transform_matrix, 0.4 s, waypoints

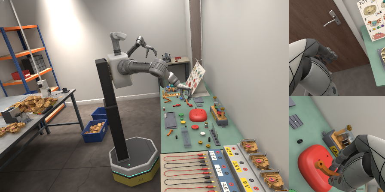R 487 -440 142, -9 -35 -93, 96 -28 1, 6, tips 16 37 134, 26 59 135, 7 59 135, -11 46 60. L 499 452 378, 0 0 -100, -100 0 0, 104, tips 9 10 133, 25 -112 135, 7 -113 135, -11 -113 131. Base. Camera -144 -1706 807, 20 90 -38, 95 -27 -15
right matrix: 0.266 0.960 -0.091 0.487 0.892 -0.281 -0.353 -0.440 -0.365 0.013 -0.931 0.142; gripper: 0.006; thumb: 0.016 0.037 0.134; index: 0.026 0.059 0.135; middle: 0.007 0.059 0.135; ring: -0.011 0.046 0.060
left matrix: 0.000 -1.000 -0.002 0.499 -1.000 0.000 0.000 0.452 0.000 0.002 -1.000 0.378; gripper: 0.104; thumb: 0.009 0.010 0.133; index: 0.025 -0.112 0.135; middle: 0.007 -0.113 0.135; ring: -0.011 -0.113 0.131
base: 0.000 0.000 0.000

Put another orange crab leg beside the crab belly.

right matrix: 0.203 0.976 -0.077 0.480 0.898 -0.217 -0.383 -0.290 -0.390 0.009 -0.921 0.140; gripper: 0.000; thumb: 0.017 0.054 0.129; index: 0.024 0.050 0.132; middle: 0.006 0.051 0.131
left matrix: 0.000 -1.000 -0.003 0.499 -1.000 0.000 -0.001 0.453 0.001 0.003 -1.000 0.378
